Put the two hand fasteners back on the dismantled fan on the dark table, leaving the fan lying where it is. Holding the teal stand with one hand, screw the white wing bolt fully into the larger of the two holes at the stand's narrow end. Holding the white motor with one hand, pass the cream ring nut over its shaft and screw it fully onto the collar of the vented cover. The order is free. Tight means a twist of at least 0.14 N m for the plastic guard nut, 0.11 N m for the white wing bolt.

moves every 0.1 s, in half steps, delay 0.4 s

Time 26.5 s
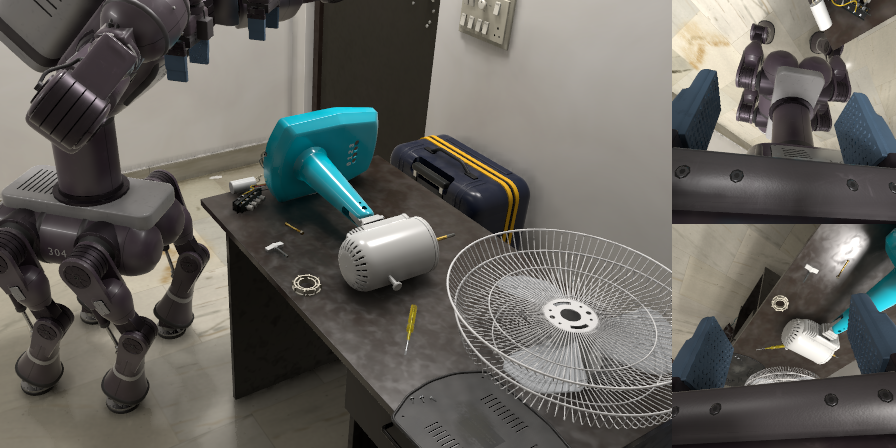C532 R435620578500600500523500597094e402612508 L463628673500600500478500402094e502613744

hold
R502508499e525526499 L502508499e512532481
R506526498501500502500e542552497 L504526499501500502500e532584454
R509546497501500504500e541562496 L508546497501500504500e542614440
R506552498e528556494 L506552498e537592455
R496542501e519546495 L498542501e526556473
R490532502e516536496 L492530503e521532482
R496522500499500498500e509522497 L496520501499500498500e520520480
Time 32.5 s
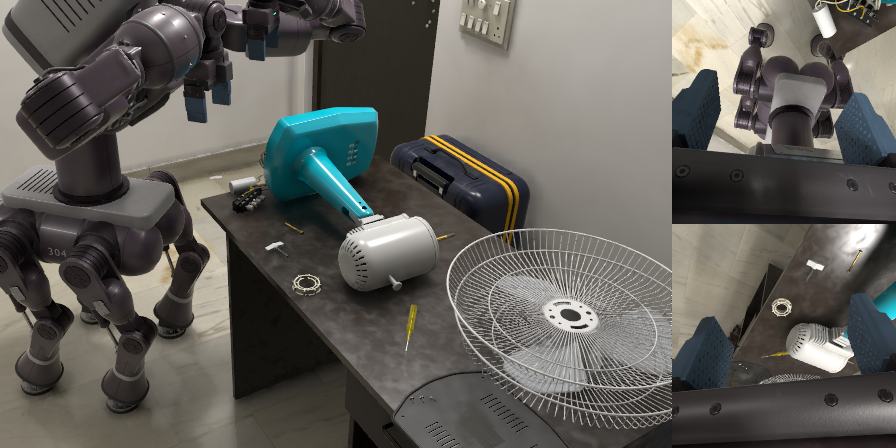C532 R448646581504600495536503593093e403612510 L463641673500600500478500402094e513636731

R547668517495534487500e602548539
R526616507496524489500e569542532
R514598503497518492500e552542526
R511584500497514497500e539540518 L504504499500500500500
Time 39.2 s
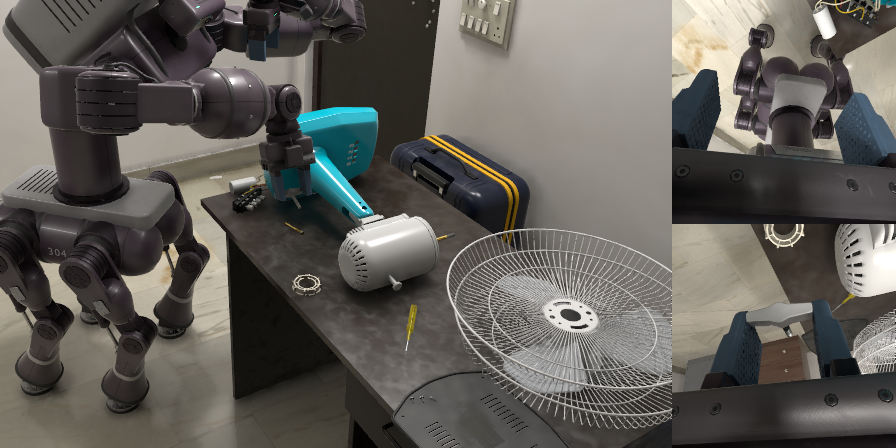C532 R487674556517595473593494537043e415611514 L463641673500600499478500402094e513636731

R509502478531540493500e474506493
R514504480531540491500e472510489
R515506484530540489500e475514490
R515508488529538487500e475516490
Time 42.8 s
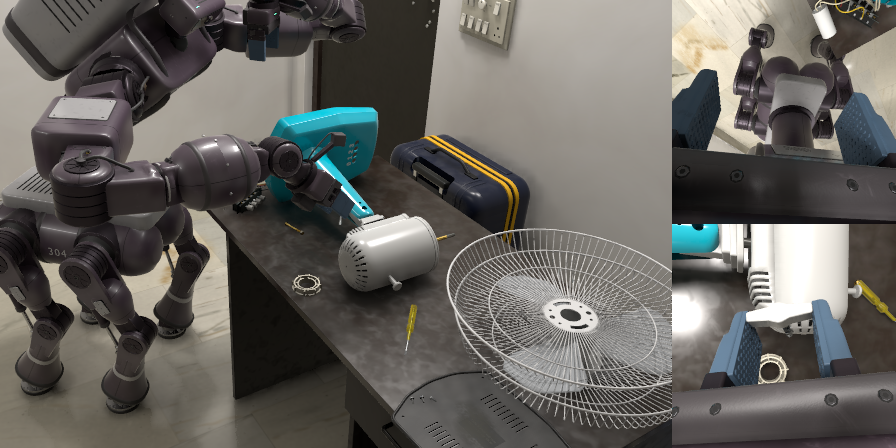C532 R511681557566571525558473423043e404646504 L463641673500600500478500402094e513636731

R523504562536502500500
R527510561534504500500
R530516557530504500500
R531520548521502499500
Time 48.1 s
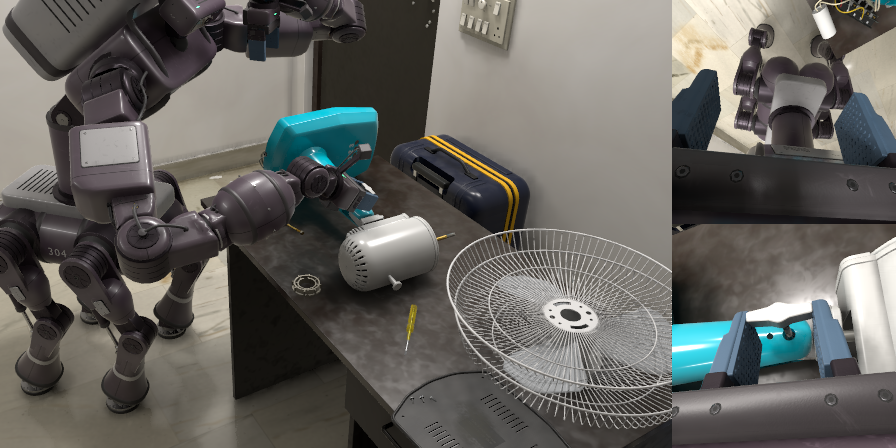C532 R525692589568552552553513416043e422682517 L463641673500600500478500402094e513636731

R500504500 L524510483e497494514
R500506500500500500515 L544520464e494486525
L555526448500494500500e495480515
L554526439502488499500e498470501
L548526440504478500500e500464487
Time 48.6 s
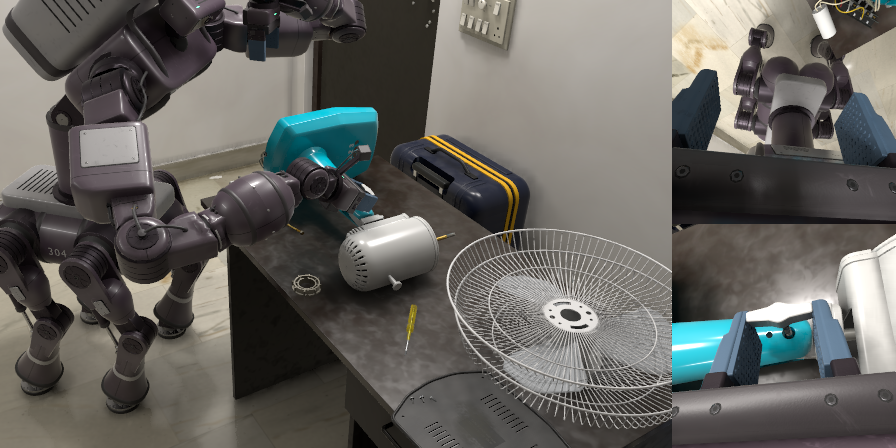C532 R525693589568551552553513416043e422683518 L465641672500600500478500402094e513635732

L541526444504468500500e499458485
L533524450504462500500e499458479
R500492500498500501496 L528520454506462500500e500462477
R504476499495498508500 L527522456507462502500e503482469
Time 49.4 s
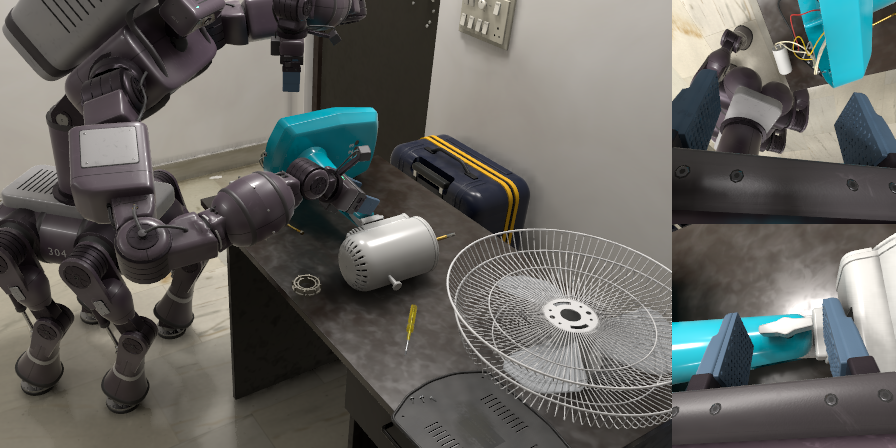C532 R525692589568553551553513416058e422683518 L481651652498600506510506401094e512624729

R512498509456484561500 L523534458504466500500
R512500509456484559500 L517538466504472500500
R514502510459486556500 L513536476503478501500
R514506510466488547500 L506524487
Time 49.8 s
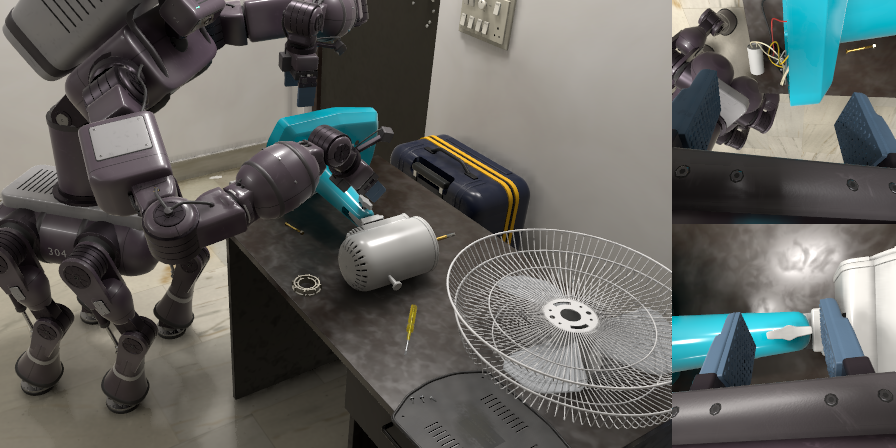C532 R528686590541582541557513419054e441670521 L487657642495599510539511409094e513624719

R512510510474490535500e560470554 L503510497500496500500
R507506506486494520500e533478531 L500500500
R503502503
hold
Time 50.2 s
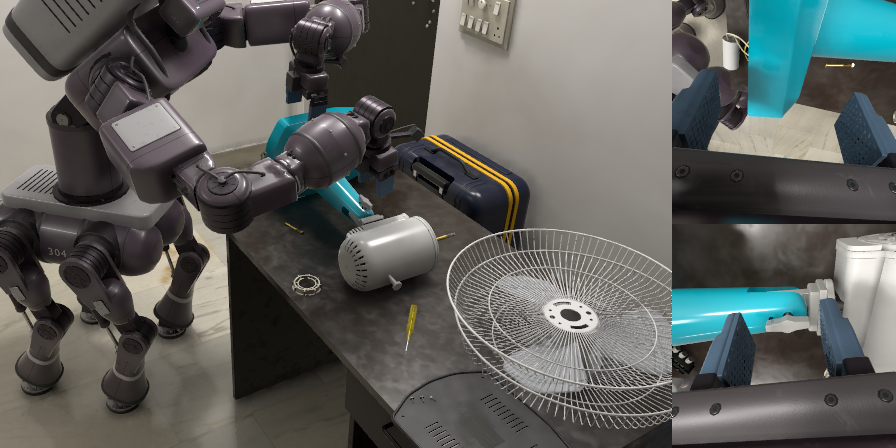C532 R530686592501598517560513421054e461662535 L490664637492599511553514416094e514628714

hold
hold
hold
R499500498
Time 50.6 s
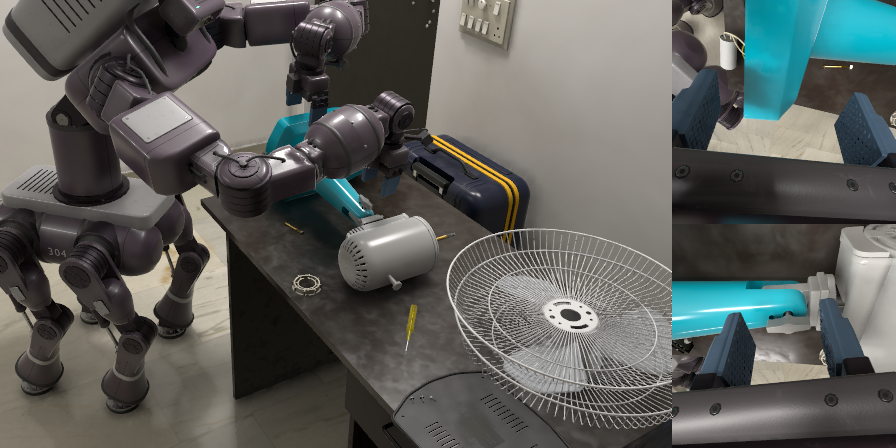C532 R531687593492599511561514422054e465659539 L490664637492599511553514417094e514628714

hold
hold
hold
L496518506
L491538510
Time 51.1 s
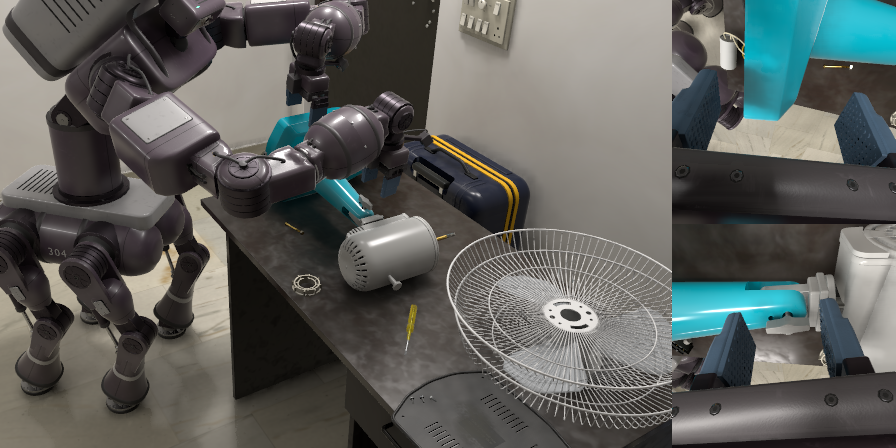C532 R531687593492599511561514422054e465659539 L490664637492599511553514417094e514628714

R500500500 L490552512
L493550509500500500493
L494544507e500518506
L497534503
L499518503
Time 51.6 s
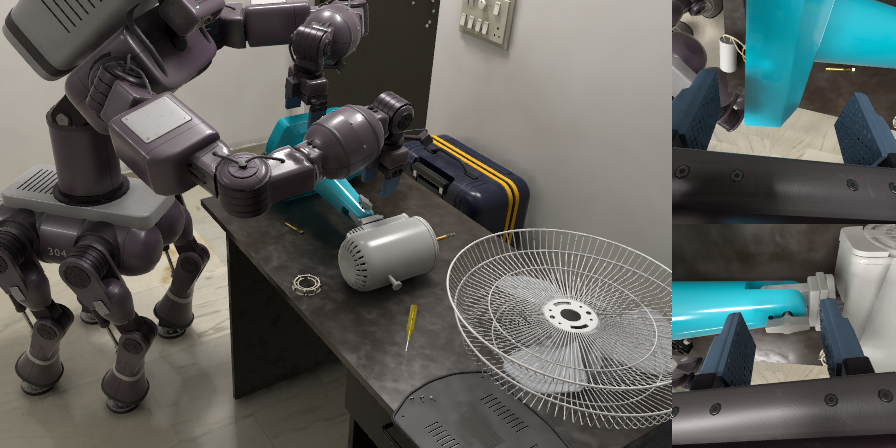C532 R531687593492599511561514422054e465659539 L489667638493599511553514417094e514630715

hold
L500500500500502500493
hold
L500500500500500500493
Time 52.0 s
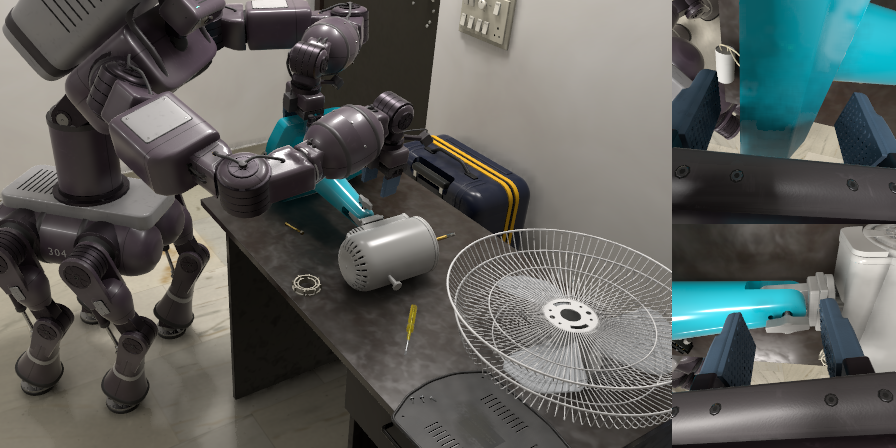C532 R531687593493599511561514422054e465659539 L488677639493599512553514417088e514635717

L500500500
L500500500500500500493
hold
L500500500500500500493
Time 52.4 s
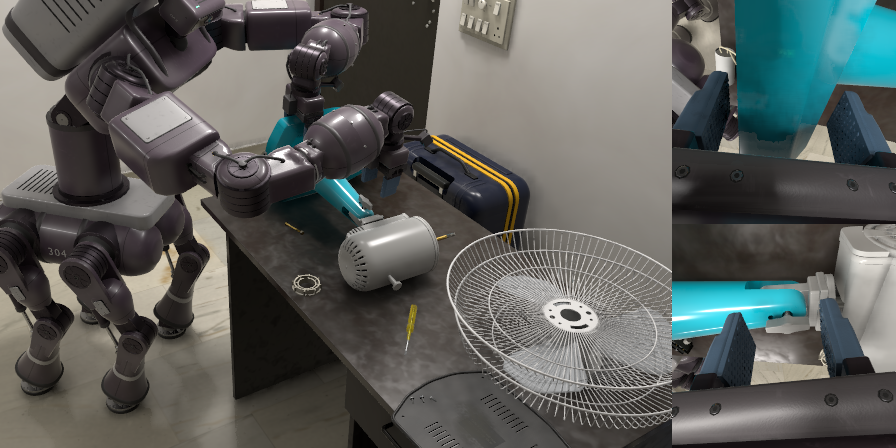C532 R531687593492599511561514422054e465659539 L488677639493599512553514416074e514635717

hold
L500500500500500500493
hold
L501500497500500500493
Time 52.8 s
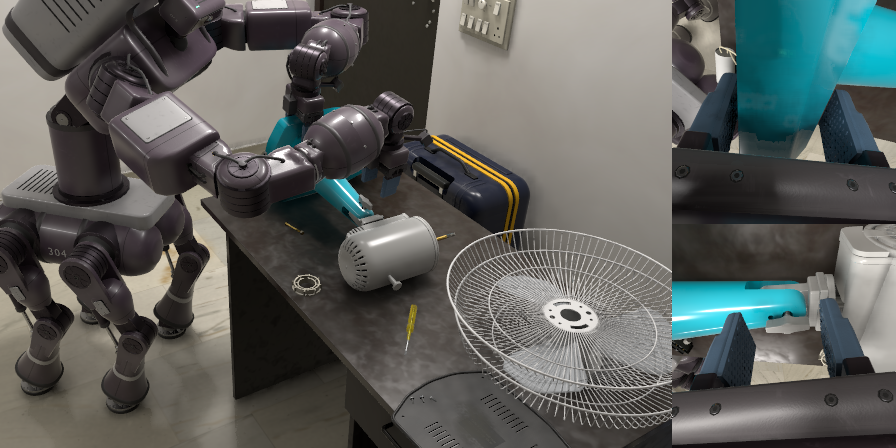C532 R531687593492599511561514422054e465659539 L488677639493599512553514416060e514635717

hold
R499502498500500500460
R492502495500500500460
R481502490500500500460
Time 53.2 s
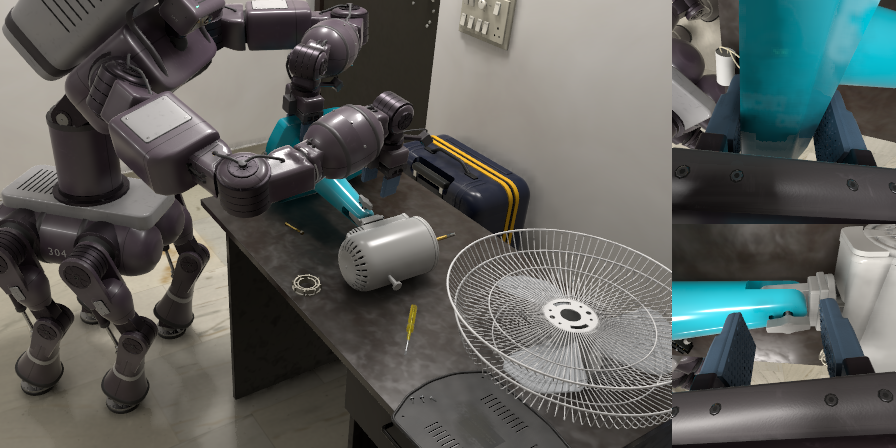C532 R531687593492599511561514422054e465659539 L488677639493599512553514416053e514635717

R472504489
R469506486
R469508486500500500460
R469510486
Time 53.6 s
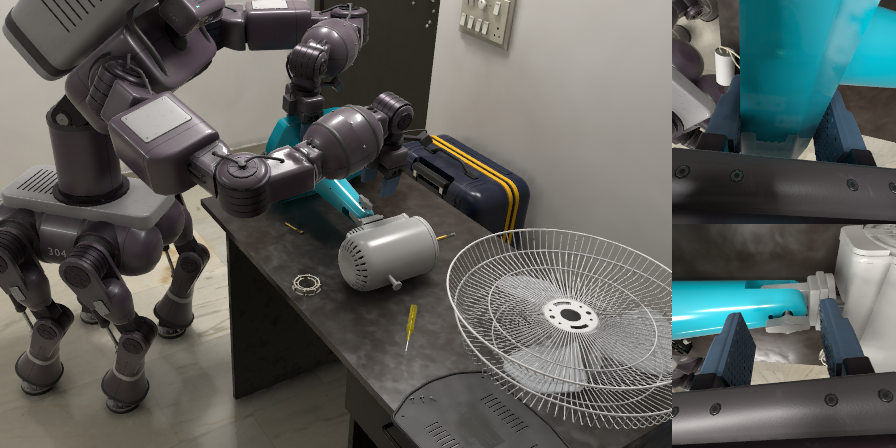C532 R530687592492599511561513422054e464659537 L488677639493599511553513416052e514635717

R470514488
R470516488
R472518489
R476522492
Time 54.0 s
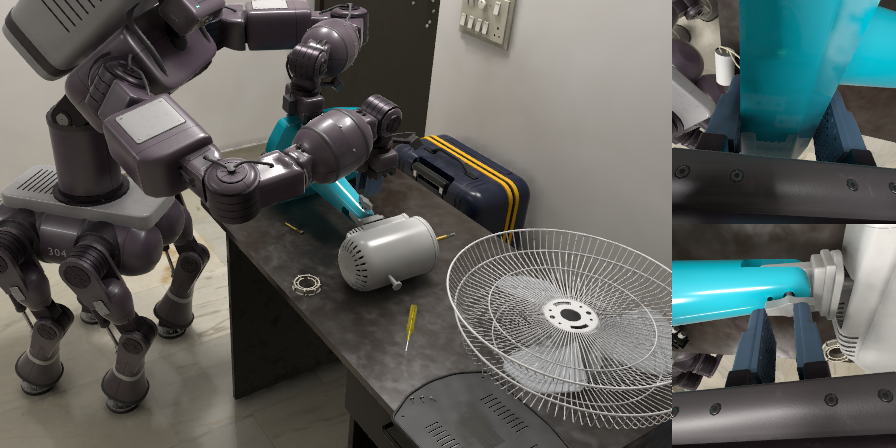C532 R524688589493599511561513422014e459660532 L488677639493599511553513416052e514635717

R483524495
R489526500
R497516514
R505506530
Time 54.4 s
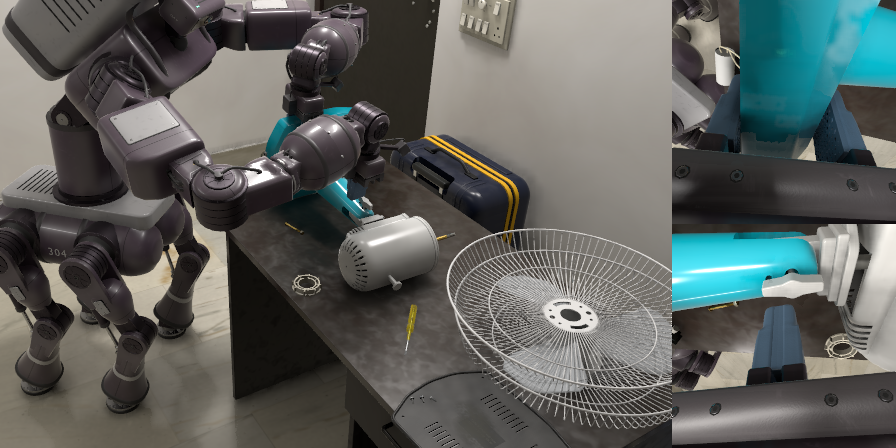C532 R518692587493599511561513422000e454661528 L488677639493599511553513416052e514635717

R527498543
R550498548 L502500499
R559500540
R555502522
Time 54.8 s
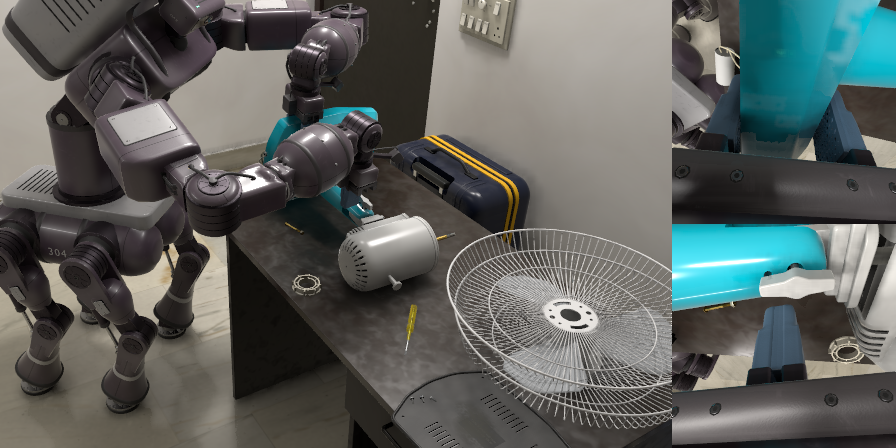C532 R516696589493599511561513422000e454663529 L488677639493599511553513416052e514635717

R547506489
R544508464 L499500498
R529508451499502498500
R508506452
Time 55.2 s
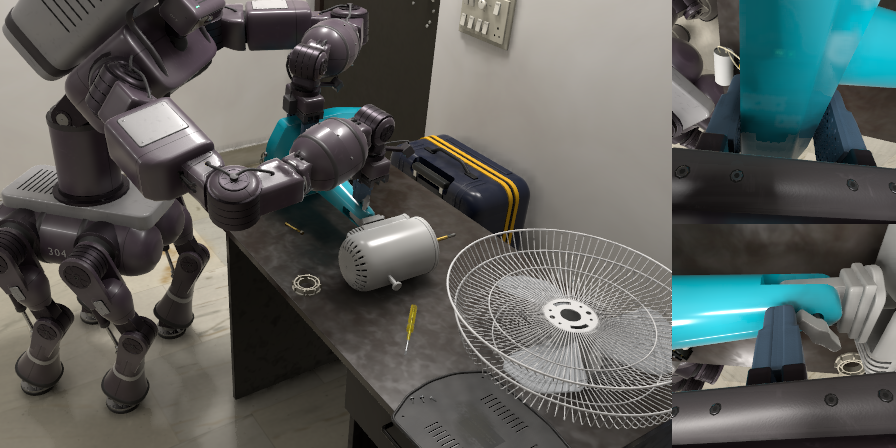C532 R525696597492599511561513422000e463664539 L488677639493599511554513417052e514635717

R476504451
R450502450 L500500500
R441500460
R446498479
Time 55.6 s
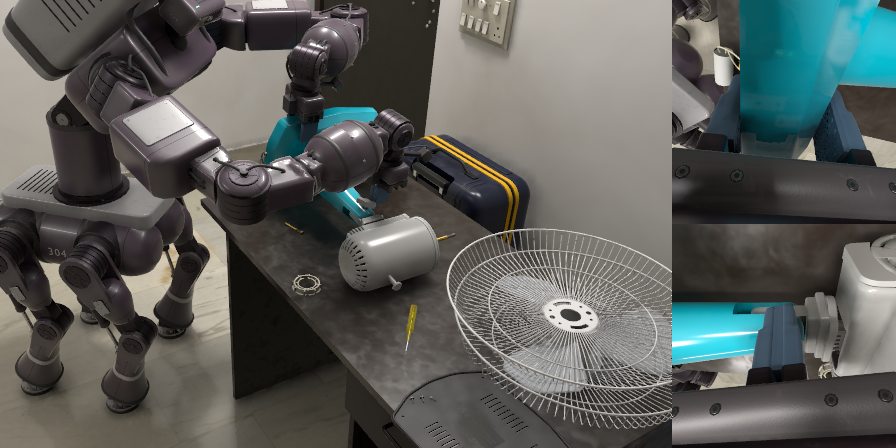C532 R533697591493599511560513421000e463663538 L488677639493599511553513417052e514635717

R452498509
R455494534
R469494548
R492494548
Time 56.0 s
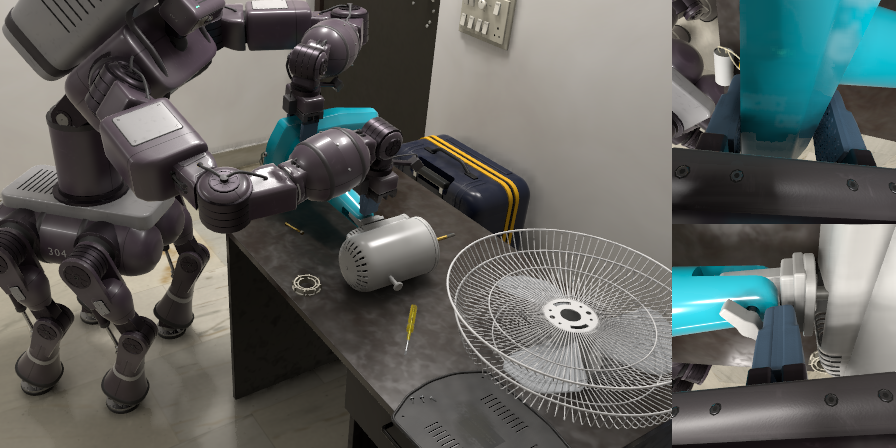C532 R525697582493599511560513421000e456663530 L488677639493599511553513416052e514635717

R524496549
R550498550
R559500540
R554502520
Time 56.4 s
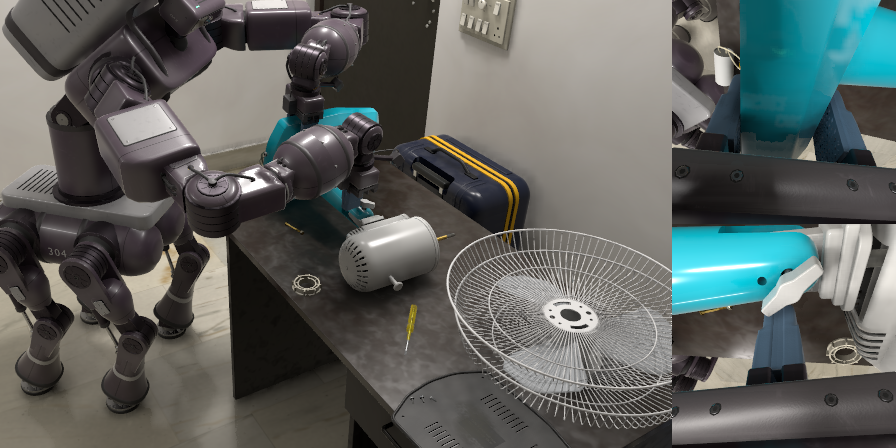C532 R516696588494599511560512421000e454664529 L488677639493599511553513416052e514635717

R550504490
R545508466 L500500500
R529508451
R506506453
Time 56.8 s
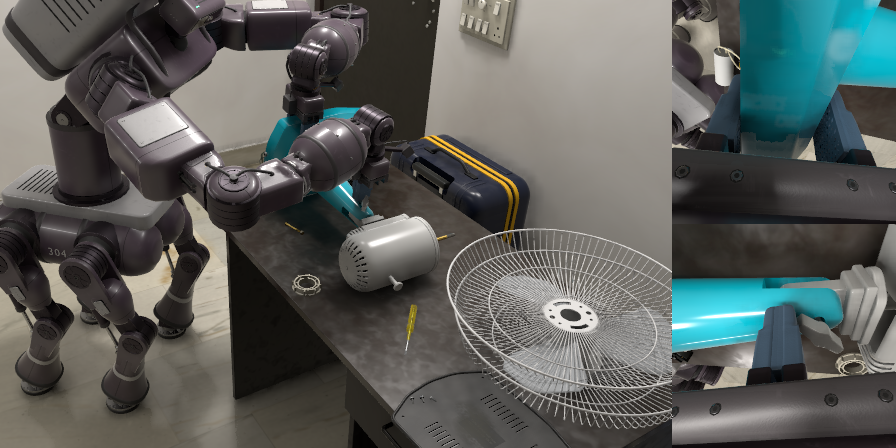C532 R525696597493599511560513421000e463664538 L488677639493599511553513416052e514635717

R476504453
R450502452
R441502460
R445500478
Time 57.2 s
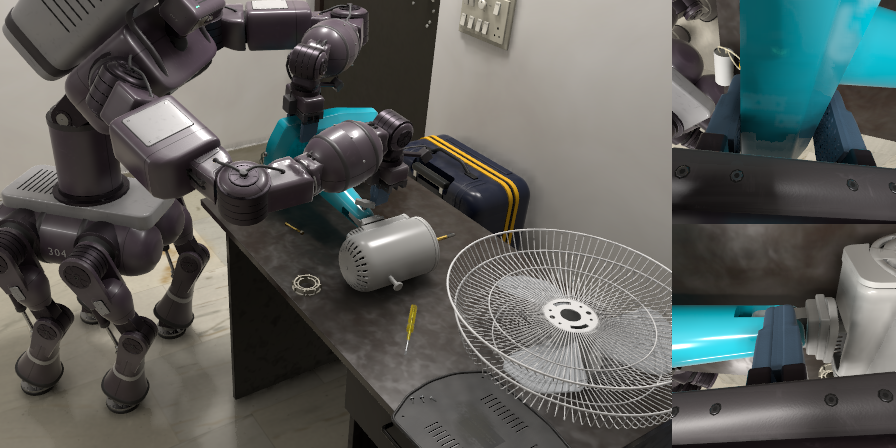C532 R533697591493599511560513421000e463663538 L488677639493599511553513416052e514635717

R451496507
R455492534
R471492549
R492494548
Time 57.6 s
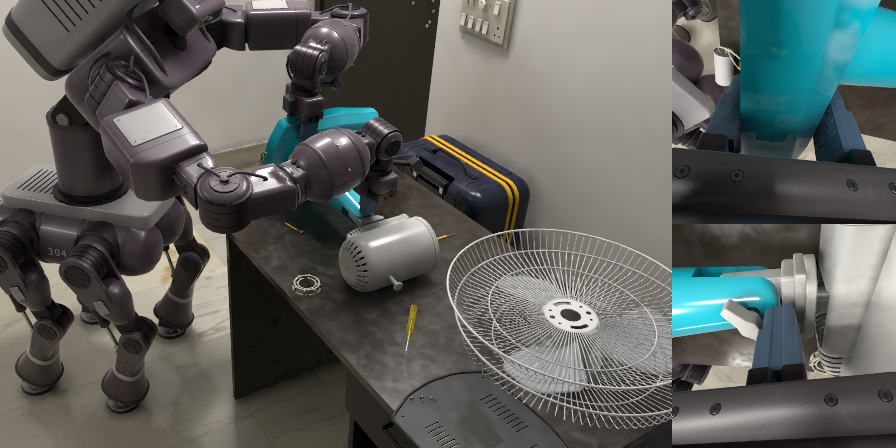C532 R523698582494599511560513421000e454663529 L488677639493599511553513416052e514635717

R524498547
R550498548
R544500537
R521500516
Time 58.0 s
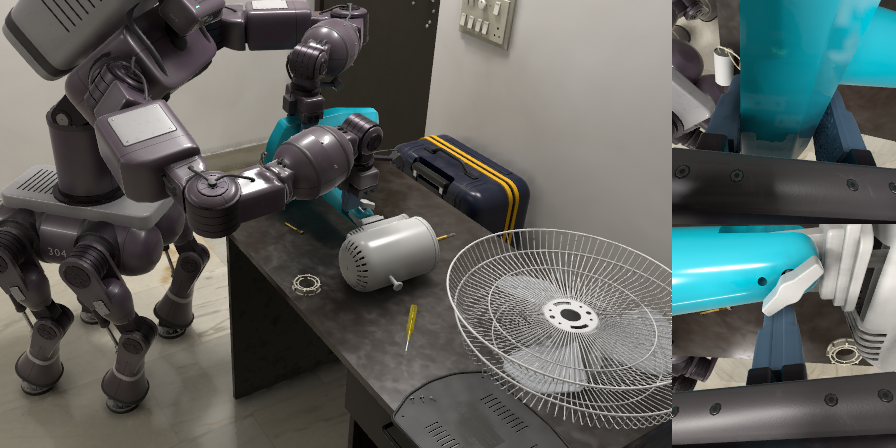C532 R516696587494599511560512421000e453664528 L488677639493599511553513416052e514635717

hold
R499500498
R500500500
R516500503
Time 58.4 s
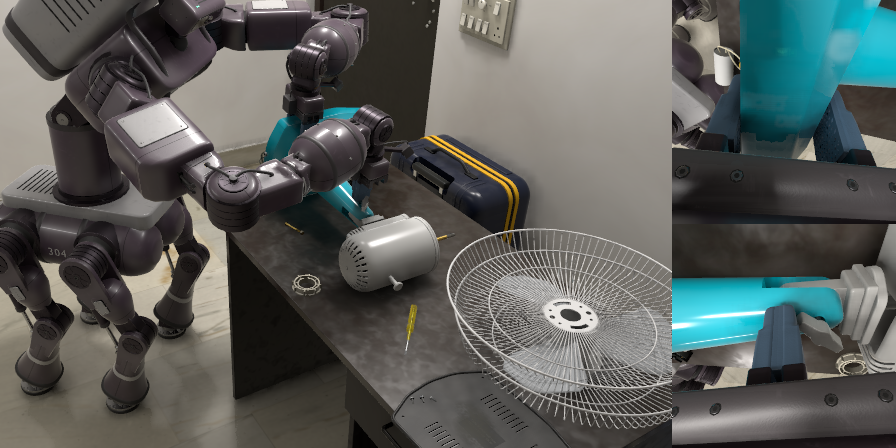C532 R523696597493599511560513421000e461665536 L488677639493599511553513416052e514635717

R536502506
R545506490
R545508466
R529508451500500500500
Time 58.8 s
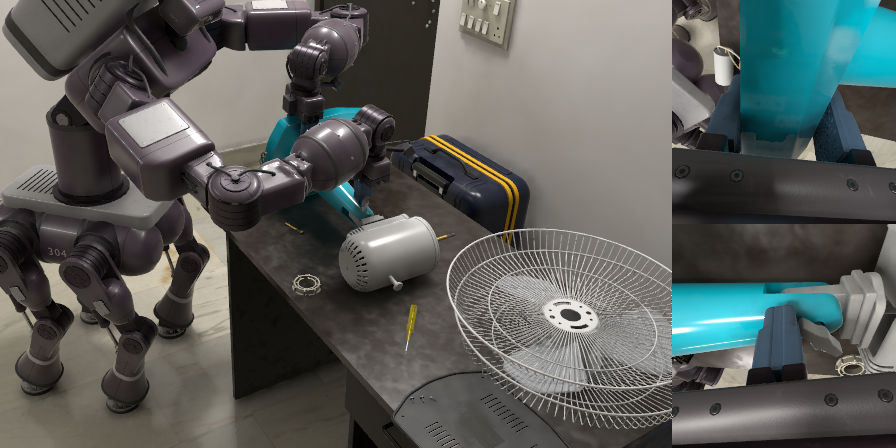C532 R524696597493599511560513421000e461665536 L488677639493599511553513416052e514635717

R508506452
R476504453
R450502452
R441500460
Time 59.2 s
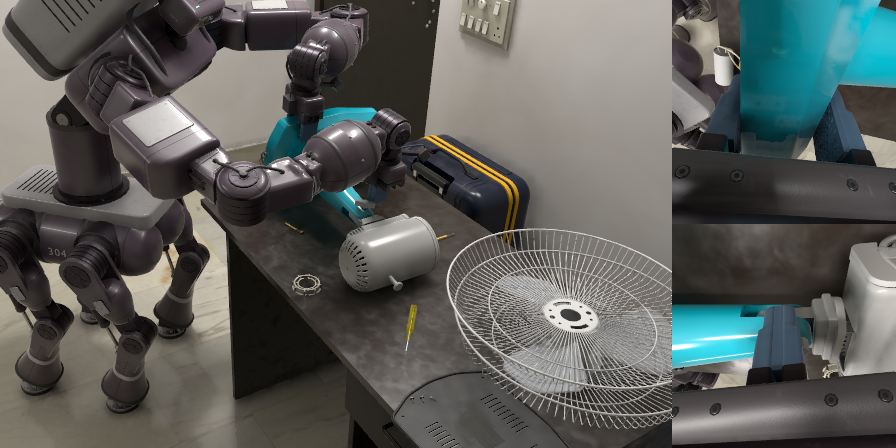C532 R532697593493599511560513421000e464664540 L488677639493599511553513416052e514635717

R445500478
R452498509
R455494534
R471492549
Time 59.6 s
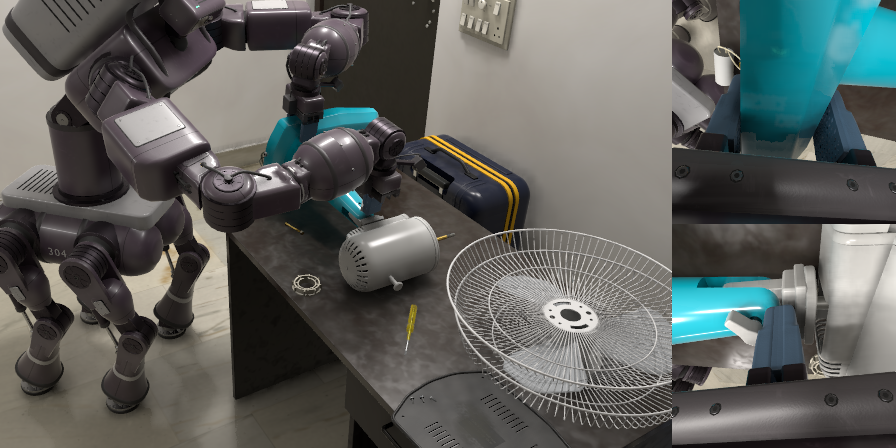C532 R525698582493599511560513421000e456663531 L488677639493599511553513416052e514635717

R492494548
R524496549e538500533
R550498548
R559500540
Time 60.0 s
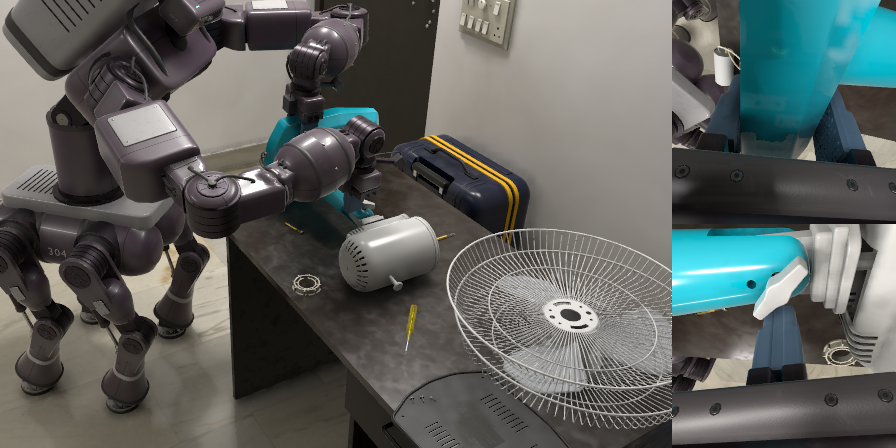C532 R516697586493599511560513421000e452664528 L488677639493599511553513416052e514635717

R553502521
R548506491
R545508466
R531508452
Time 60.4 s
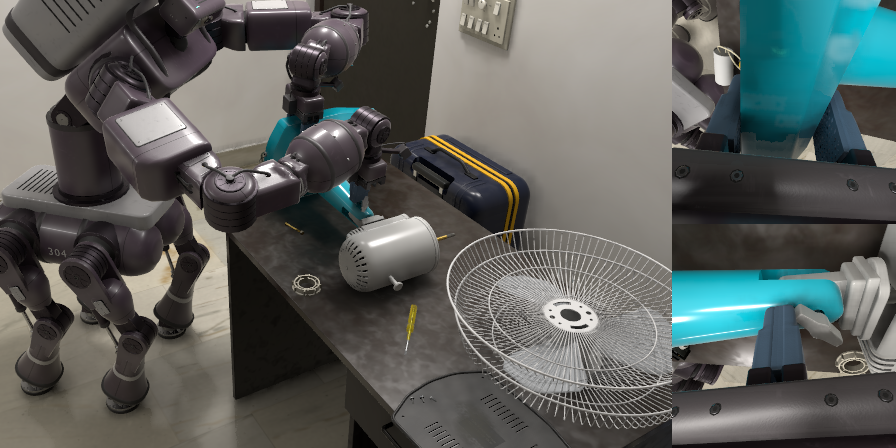C532 R522696596493599511560513421000e459664534 L488677639493599511553513416052e514635717

R508506452
R476504453
R450502450
R441500460
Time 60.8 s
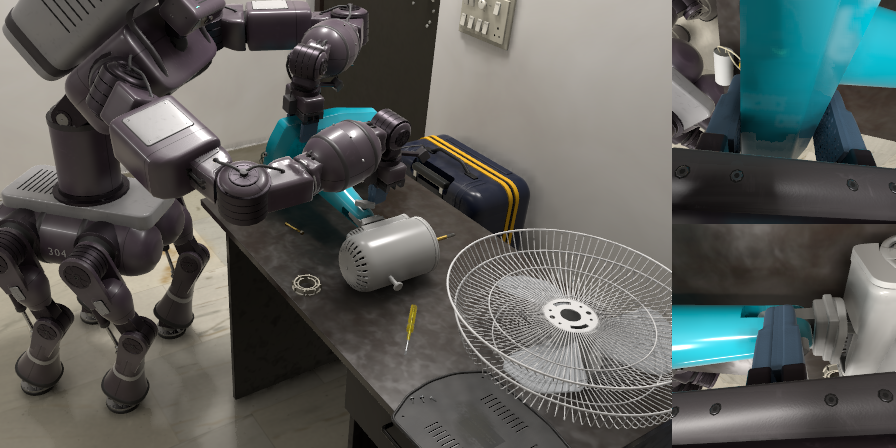C532 R532697593493599511560513421000e464664540 L488677639493599511553513416052e514635717

R445500478
R452496509
R455494534
R469492548
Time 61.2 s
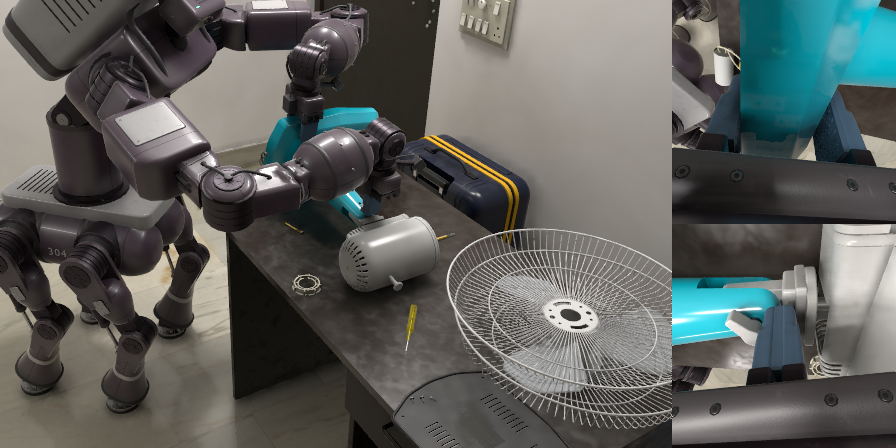C532 R526698583493599511560513421000e458663533 L488677639493599511553513416052e514635717

R491494546
R524498547
R550500550
R559500540
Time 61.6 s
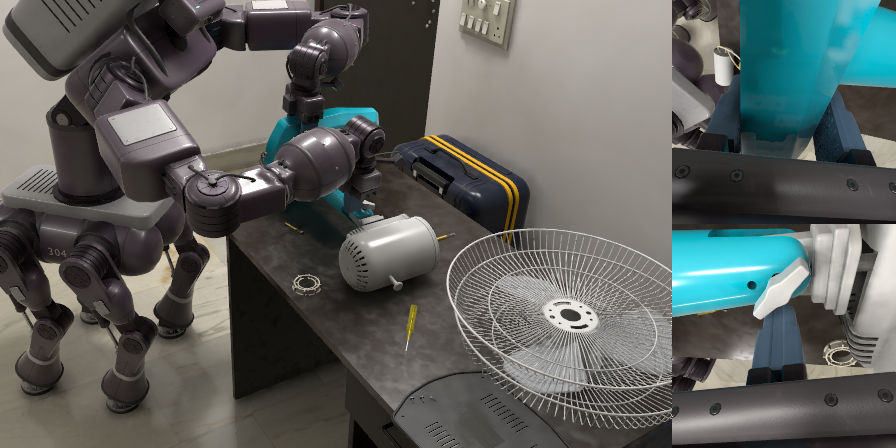C532 R516697587493599511560513421000e453663528 L488677639493599511553513416052e514635717

R555500522
R548504491
R546508468
R532506465
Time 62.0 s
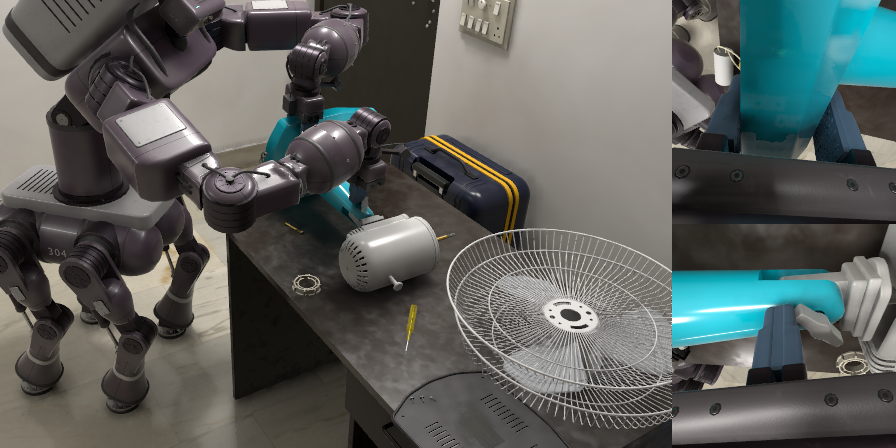C532 R522697596493599511560513421000e459664534 L488677639493599511553513416052e514635717

hold
R501500497
hold
hold
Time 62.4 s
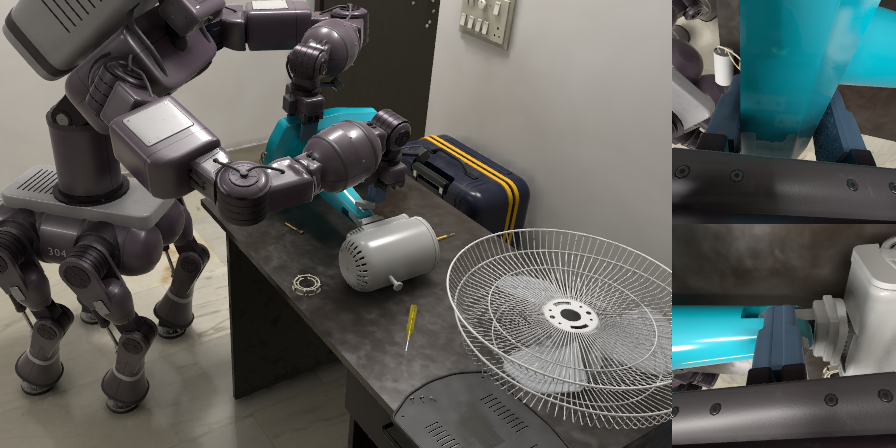C532 R533698593493599511560513421000e464664540 L488677639493599511553513416052e514635717

hold
R500502500
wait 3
R498502484
R492504467
R471504451
R450502450
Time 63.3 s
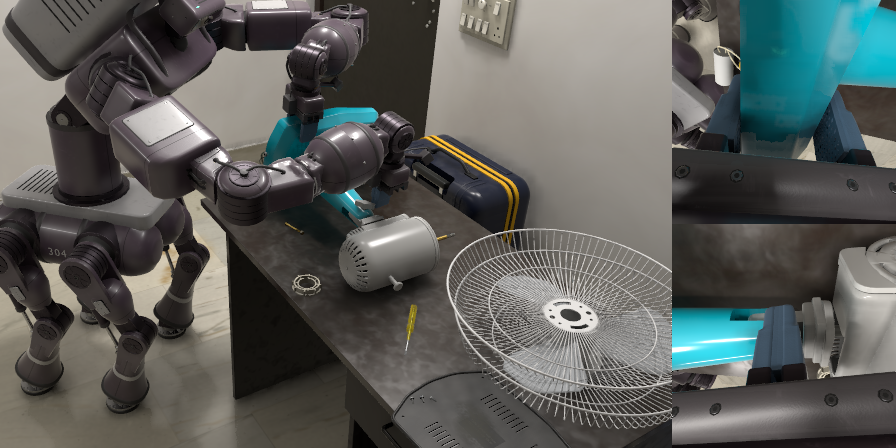C532 R533698592493599511560513421000e464664540 L488677639493599511553513416052e514635717

R441500462
R445498484
R452496513
R456494537
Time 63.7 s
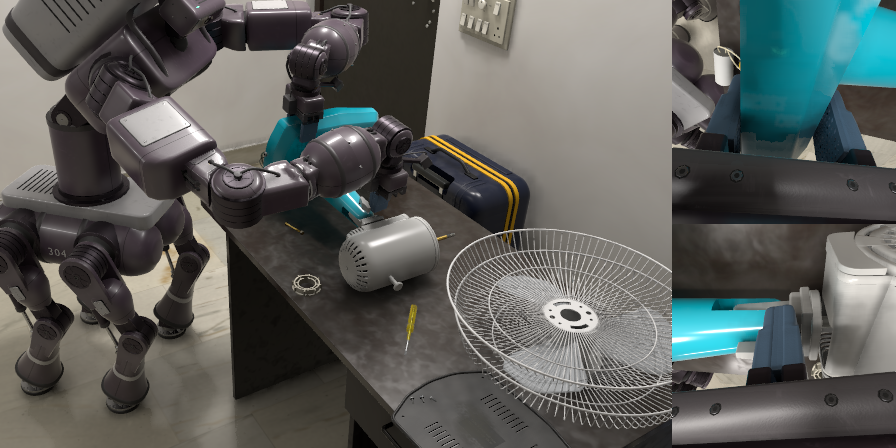C532 R530698587493599511560513421000e461664536 L488677639493599511553513416052e514635717

R473494548
R498494548
R531496548
R553500546
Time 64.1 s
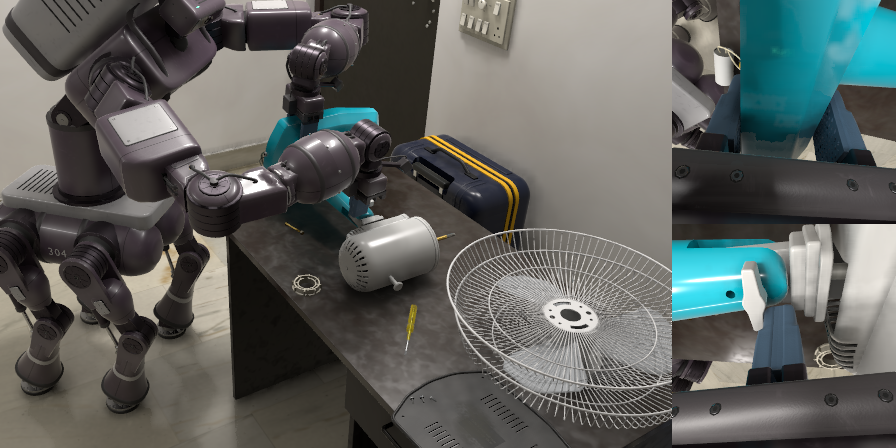C532 R519698583494599511560513421000e452663528 L488677639493599511553513416052e514635717

R558500536
R553502517
R548504486
R544508463
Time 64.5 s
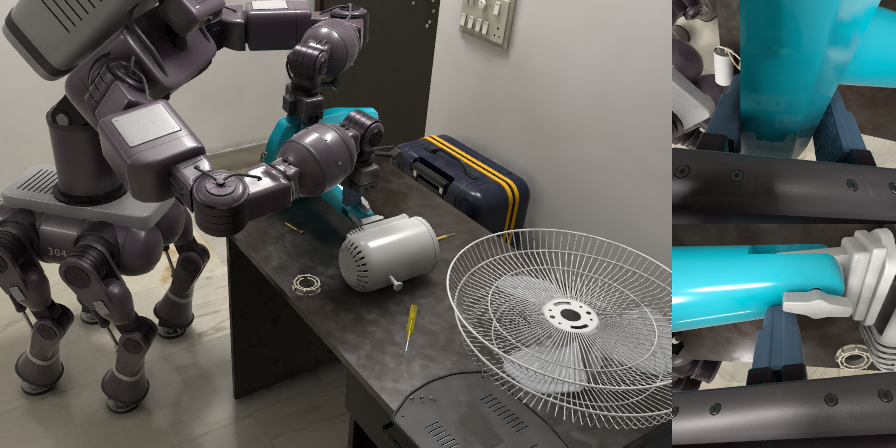C532 R520697594493599511560513421000e459665535 L488677639493599511553513416052e514635717

R526508450
R504506452
R472504453
R449502453
